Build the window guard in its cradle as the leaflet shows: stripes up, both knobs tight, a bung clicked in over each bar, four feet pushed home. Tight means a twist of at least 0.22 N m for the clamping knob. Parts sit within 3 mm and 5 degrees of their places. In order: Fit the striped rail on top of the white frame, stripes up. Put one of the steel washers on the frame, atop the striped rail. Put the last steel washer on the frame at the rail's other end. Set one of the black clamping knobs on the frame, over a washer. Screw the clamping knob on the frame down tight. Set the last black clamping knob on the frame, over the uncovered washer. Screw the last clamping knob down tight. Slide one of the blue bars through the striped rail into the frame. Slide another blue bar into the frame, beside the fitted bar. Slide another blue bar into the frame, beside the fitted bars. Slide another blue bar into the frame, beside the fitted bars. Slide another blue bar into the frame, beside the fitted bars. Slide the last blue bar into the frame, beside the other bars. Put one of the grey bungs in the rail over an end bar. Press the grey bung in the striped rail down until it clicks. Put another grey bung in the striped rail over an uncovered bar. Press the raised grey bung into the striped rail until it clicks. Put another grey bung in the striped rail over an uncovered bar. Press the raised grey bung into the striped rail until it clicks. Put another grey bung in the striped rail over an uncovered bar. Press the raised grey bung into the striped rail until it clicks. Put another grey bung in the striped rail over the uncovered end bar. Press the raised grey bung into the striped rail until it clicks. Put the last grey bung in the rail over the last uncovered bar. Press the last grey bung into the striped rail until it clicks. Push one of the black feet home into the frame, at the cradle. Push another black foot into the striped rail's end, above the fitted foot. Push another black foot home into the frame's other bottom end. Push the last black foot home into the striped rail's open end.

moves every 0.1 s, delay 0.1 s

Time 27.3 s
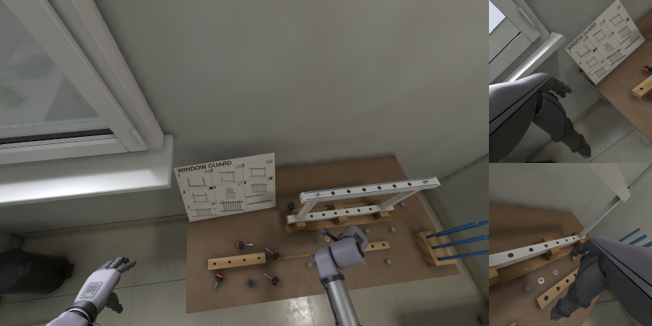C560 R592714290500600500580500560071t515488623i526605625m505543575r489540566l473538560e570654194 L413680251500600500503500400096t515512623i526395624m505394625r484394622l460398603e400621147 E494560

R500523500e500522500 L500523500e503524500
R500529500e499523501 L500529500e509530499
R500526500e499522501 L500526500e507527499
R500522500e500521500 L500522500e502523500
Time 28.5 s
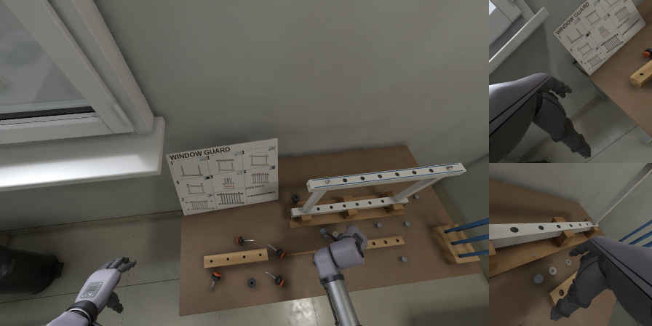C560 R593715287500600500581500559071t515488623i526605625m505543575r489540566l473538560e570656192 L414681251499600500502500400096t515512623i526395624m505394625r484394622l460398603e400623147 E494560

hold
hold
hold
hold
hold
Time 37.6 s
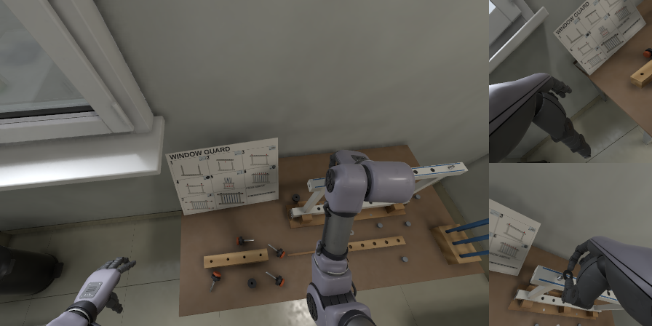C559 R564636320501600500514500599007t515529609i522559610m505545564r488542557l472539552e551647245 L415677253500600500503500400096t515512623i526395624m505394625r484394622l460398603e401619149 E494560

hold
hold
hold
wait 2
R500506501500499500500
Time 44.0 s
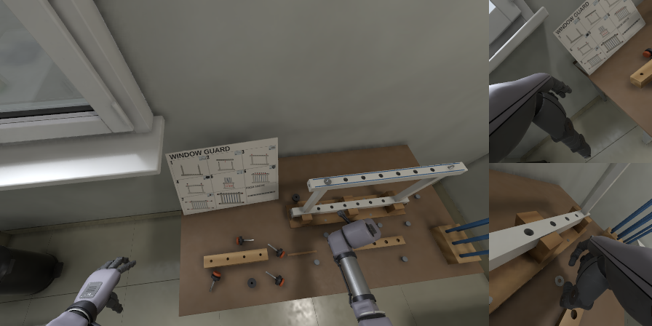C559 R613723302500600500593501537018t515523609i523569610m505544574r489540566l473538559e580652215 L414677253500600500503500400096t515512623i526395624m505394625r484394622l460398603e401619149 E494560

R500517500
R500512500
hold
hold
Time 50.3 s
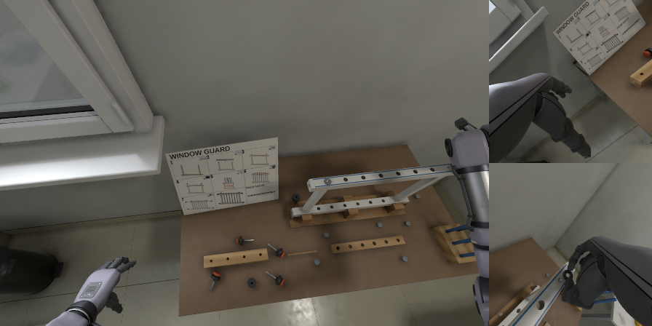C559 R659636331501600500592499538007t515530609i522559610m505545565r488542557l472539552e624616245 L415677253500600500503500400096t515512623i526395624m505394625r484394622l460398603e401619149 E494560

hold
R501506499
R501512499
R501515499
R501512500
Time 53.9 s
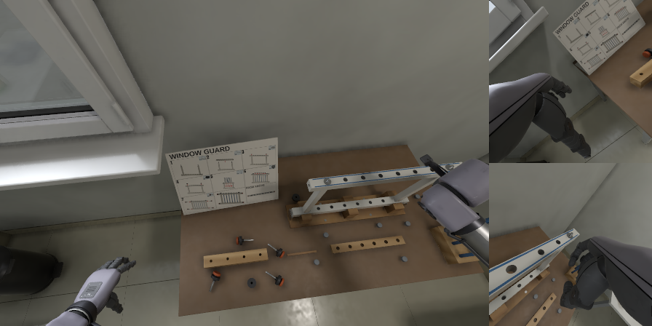C559 R630647307501600500591499542017t515524609i523569610m505544574r489540566l473537560e637605220 L414677253500600500503500400096t515512623i526395624m505394625r484394622l460398603e401619149 E494560

R467534471
R467535471500498501500
R466534469500498500500
R467532467500497500500
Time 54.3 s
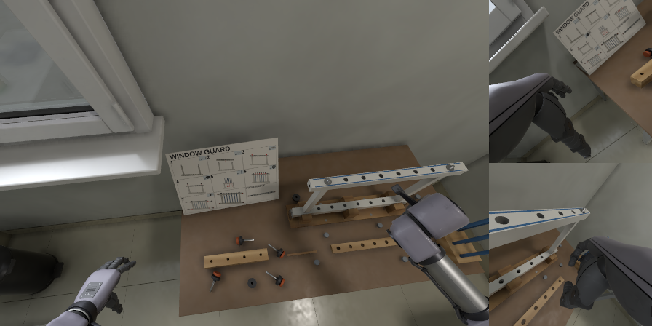C559 R618659296501600500589499545017t515524609i523569610m505544574r489540566l473537560e622628208 L415677253499600500503500400096t515512623i526395624m505394625r484394622l460398603e401619149 E494560

R466530467500497500500
R466527467500497500500
R465527466499497500500
R465525466500497500500
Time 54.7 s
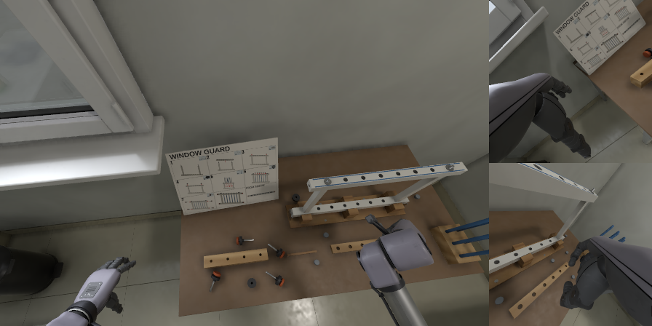C559 R604671282501600500587499549017t515524609i523569610m505544574r489540566l473537560e596643191 L414677253499600500503500400096t515512623i526395624m505394625r484394622l460398603e401619149 E494560

R467522469500497500500
R474517475
R482512484500498501500
R492506493
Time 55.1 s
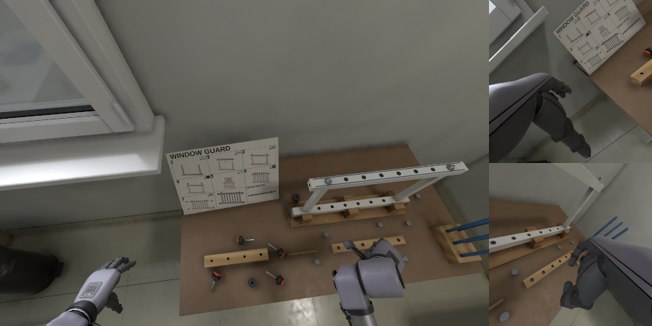C559 R593678272500600500585500552017t515524609i523569610m505544574r489540566l473537560e574646179 L415677253499600500503500400096t515512623i526395624m505394625r484394622l460398603e401619149 E494560

hold
R500500500
hold
hold
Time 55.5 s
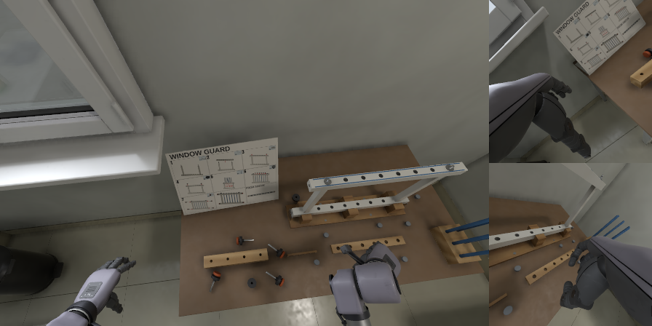C559 R593678271500600500585500552017t515524609i523569610m505544574r489540566l473537560e572646177 L414677253500600500503500400096t515512623i526395624m505394625r484394622l460398603e401619149 E494560

Lr500502500
Lr502520501l502508504
Lr504552487l508536505
Lr505562457l512560485
Lr503542447l510554458
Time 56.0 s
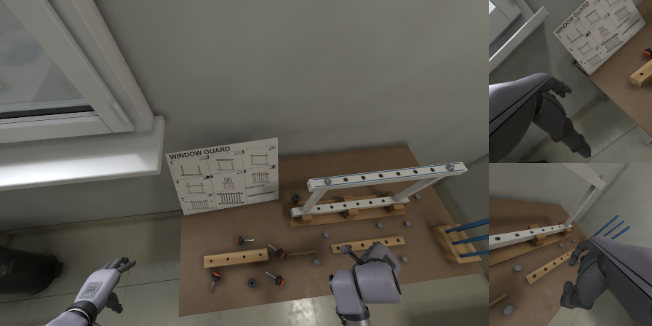C559 R593678271500600500585500552017t515524609i523569610m505544574r489540566l473537560e572646178 L415677253500600500503500400096t515512623i526395624m505394625r488446608l468436608e401619149 E494560

Lr500515460l505528455
hold
Lr500500494l500499490
Ll500499495
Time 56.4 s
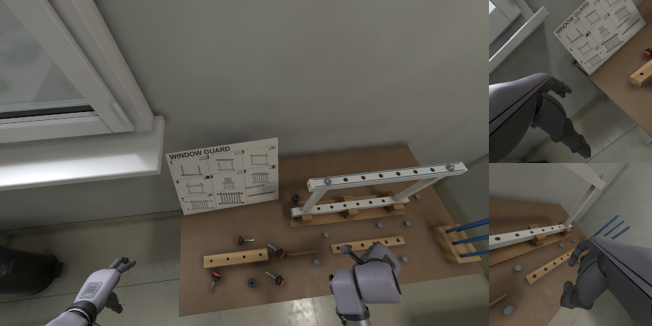C559 R593678271500600500585500552017t515524609i523569610m505544574r489540566l473537560e572646178 L415677253500600500503500400096t515512623i526395624m505394625r489460567l473463563e401619149 E494560

B497498494
B493494484
B487489471
B481484459
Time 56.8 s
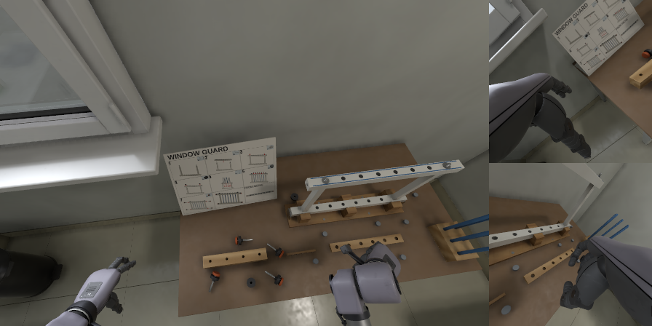C559 R597678267500600500587500550017t515524609i523569610m505544574r489540566l473537560e574646174 L418677254500600500500500400096t515512623i526395624m505394625r489460566l473463559e402619150 E494560

B475481448
B471477438
B468475431
B464473424
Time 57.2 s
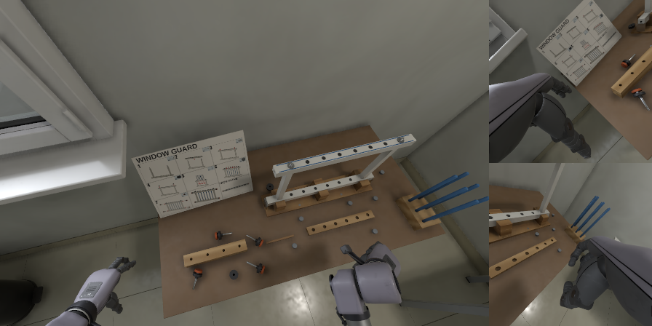C560 R598679263500600500588500547017t515524609i523569610m505544574r489540566l473537560e574646167 L419678255499600500497500400096t515512623i526395624m505394625r489460566l473463559e401619153 E494560

B463473421
B461471418
B461471418
B462472420
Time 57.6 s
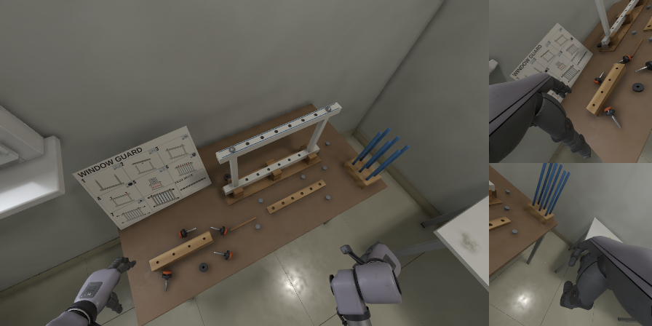C559 R599678261500600500588500547017t515524609i523569610m505544574r489540566l473537560e575646165 L420677254499600500497500400096t515512623i526395624m505394625r489460566l473463559e401619152 E494560

B463473423
B466475427
B469476433
B474479442
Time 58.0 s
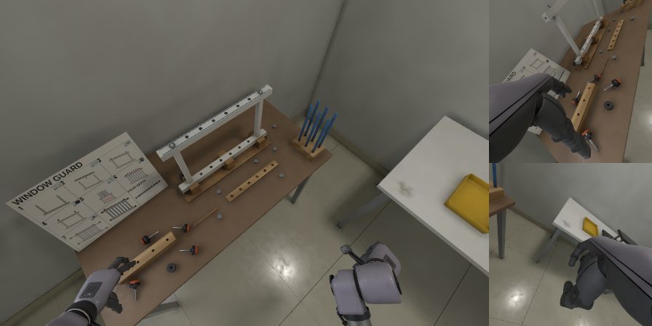C559 R599675262500600500588500547017t515524609i523569610m505544574r489540566l473537560e574643167 L420675254499600500497500400096t515512623i526395624m505394625r489460566l473463559e401616152 E494560

B478483453
B483487464
B489491476
B495495488
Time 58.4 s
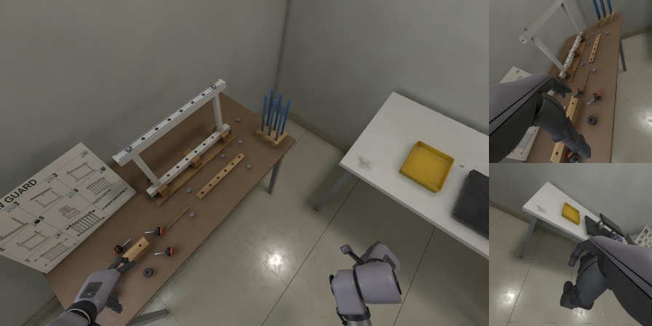C560 R595679265500600500587500550017t515524609i523569610m505544574r489540566l473537560e572647172 L417678252499600500500500400096t515512623i526395624m505394625r489460566l473463559e400620148 E494560

hold
hold
hold
hold
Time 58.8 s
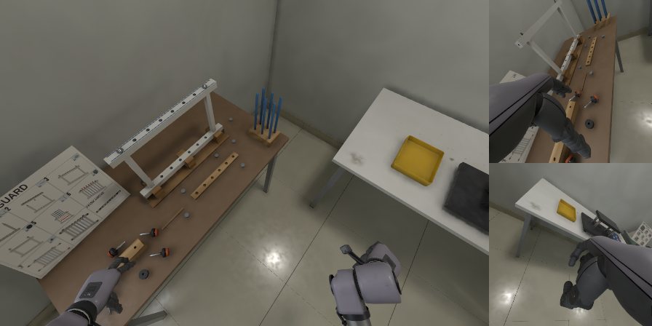C561 R595680267500600500584500554017t515524609i523569610m505544574r489540566l473537560e576648173 L417679245500600500505500400096t515512623i526395624m505394625r489460566l473463559e406620140 E494560

L498511503500502500500t500499500i500501500m500501500
L494523507500503500500t500496501i500504501m500504500
L492534510500505500500t500493501i499507501m500508500
L491541512500506500500t500490501i499509501m500510500
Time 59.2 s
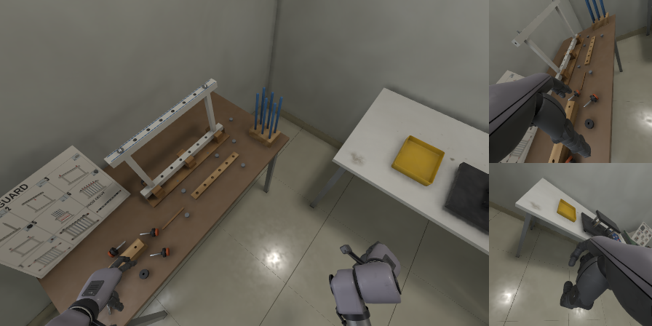C561 R595680267500600500584500554017t515524609i523569610m505544574r489540566l473537560e576648172 L415687247500600500501500400095t515508624i525399625m505398625r489460566l473463559e411626142 E494560

L489545513500507500500t500489500i499510500m500511500
L489544513500506500500t500489500i499510500m500511500
L490543512500506500500t500489500i499510500m500511500
L492538510501506500500t500489500i499510500m500511500
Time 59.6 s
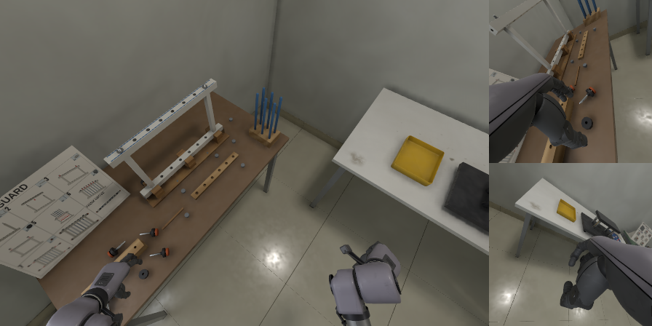C561 R595680267500600500584500554017t515524609i523569610m505544574r489540566l473537560e576648172 L411705252500600499491499400068t515495624i524412626m505412625r489460566l473463559e417636150 E494560

L495530507501505500500t500489500i499511500m500511500
L497521503500503500500t500497500i500500499m500501500
L499511501t501485498i500506499m500507498r500500498l500500499
Lt499500500i500502500m500502500r500500501l500500501
